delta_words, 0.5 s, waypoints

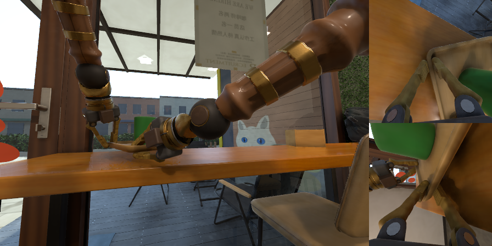R -120 40 328, -78 31 55, 26 95 -17, 9. L -254 26 418, -6 87 48, 65 -33 68, 8. Camera 75, 0 -8 100, 100 1 0

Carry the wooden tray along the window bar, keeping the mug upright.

R left 52 away 6 tipnear 1 ccw 7 tipleft 3 close 9 L left 64 down 3 near 12 tipnear 2 ccw 8 tipleft 1 close 8
